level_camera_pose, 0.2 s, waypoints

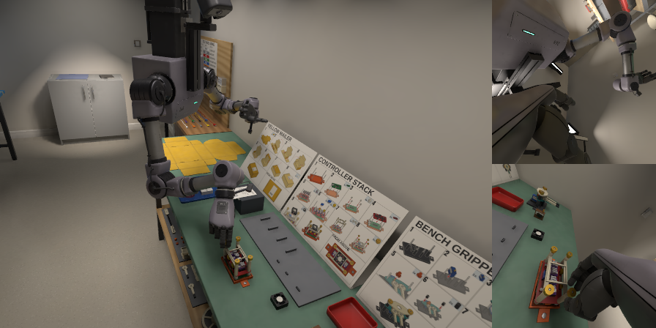R -17 639 728, 0 100 0, -1 0 -100, 19, tips 14 30 124, 22 64 125, 5 64 126, -11 40 63, -27 39 56. L 70 378 1257, 50 -18 -85, 83 39 40, 96, tips 15 12 123, 26 -105 124, 5 -106 125, -16 -106 122, -40 -102 103. Base. Camera 727, 3 44 90, 100 -7 0
R496660432500600500499500400019t500500500i500500500m500500500r500500500l500500500 L518594564550482415583539540096t500500500i500500500m500500500r500500500l500500500 B500500500

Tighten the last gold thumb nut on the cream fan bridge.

R496660432500600500535500406019m500499499r500500503l500499503 L517595564
